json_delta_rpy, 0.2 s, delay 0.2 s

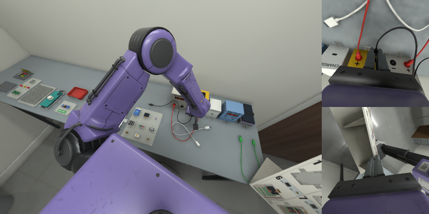R 376 -595 283, -47 17 -87, -81 30 50, 2. L 512 53 51, 36 10 -93, -25 97 0, 11. Base. Head 32 56. Camera 111 37 652, 47 30 -83, 53 -85 0

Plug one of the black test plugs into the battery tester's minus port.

{"right": {"grip": 0.00}, "left": {"position": {"x": 4.5, "y": 1.1, "z": -0.2}, "rotation": {"roll": -0.1, "pitch": -0.7, "yaw": 0.0}, "grip": 0.00}}
